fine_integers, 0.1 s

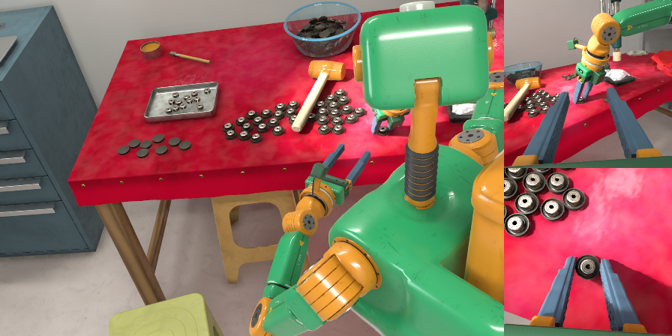R 441 -393 17, 43 -25 -87, -49 -87 0, 33. L 349 -180 128, 25 -97 -1, -97 -25 -1, 50. Camera -294 502 960, 63 -41 -66, -65 -74 -16
44055,-39301,1654,28158,-7423,7496,3271,34901,-17957,12804,14011,-10931,13928,5006

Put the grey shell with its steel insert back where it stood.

44078,-39260,1586,28161,-7429,7475,4671,34922,-17975,12788,14013,-10933,13938,5006
